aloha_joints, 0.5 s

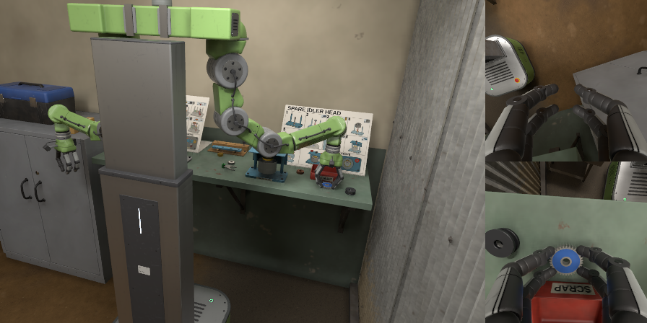R joints 53 6 37 60 133 130 -15, 364 -567 14, 0 0 -100, -8 100 0, 32, tips 18 -24 146, 18 24 146, -18 24 146, -18 -24 146. L joints 80 -21 58 62 137 124 -53, 146 571 -11, 0 0 -100, 34 94 0, 24, tips 19 20 146, 18 -20 147, -18 -20 147, -18 19 147. Torso joints 727. Base. Camera -989 -559 626, 89 25 -37, 28 -96 4
[1.400, -0.361, 1.018, 1.081, 2.393, 2.158, -0.932, 0.19, 0.019, 0.020, 0.146, 0.018, -0.020, 0.147, -0.018, -0.020, 0.147, -0.018, 0.019, 0.147, 0.918, 0.110, 0.654, 1.043, 2.321, 2.273, -0.254, 0.25, 0.018, -0.024, 0.146, 0.018, 0.024, 0.146, -0.018, 0.024, 0.146, -0.018, -0.024, 0.146, 0.727, 0.000, 0.000, 0.000]

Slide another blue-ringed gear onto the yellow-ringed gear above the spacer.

[1.400, -0.360, 1.017, 1.081, 2.393, 2.158, -0.932, 0.19, 0.018, 0.020, 0.147, 0.018, -0.020, 0.146, -0.018, -0.020, 0.147, -0.018, 0.020, 0.147, 0.845, 0.044, 0.887, 1.021, 2.120, 2.549, -0.423, 0.13, 0.019, -0.011, 0.141, 0.018, 0.006, 0.140, -0.018, 0.004, 0.139, -0.018, -0.005, 0.139, 0.727, 0.000, 0.000, 0.000]
